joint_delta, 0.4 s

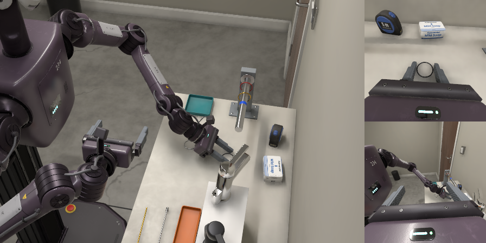R joints 9 72 17 127 -51 52 -107, 375 -143 439, 1 98 -21, 100 -1 2, 110. L joints 40 47 -78 92 7 -39 -106, 619 180 15, 82 -7 -57, -9 -100 0, 45. Torso joints 745. Camera 703 -902 1303, -15 68 -72, 98 21 -1

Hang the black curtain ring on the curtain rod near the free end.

L501505503507494496502494
